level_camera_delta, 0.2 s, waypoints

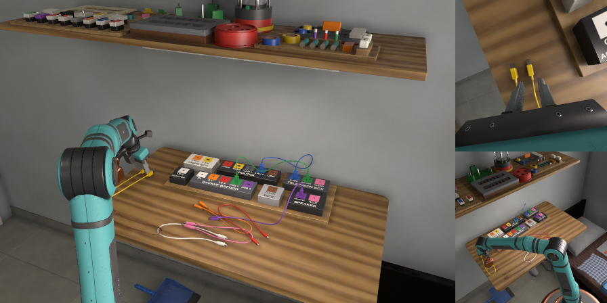R -337 818 1348, 19 94 29, 84 0 -54, 28. Base. Camera 864, 0 48 88, 100 -1 0

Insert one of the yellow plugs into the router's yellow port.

R504506506 B500500500
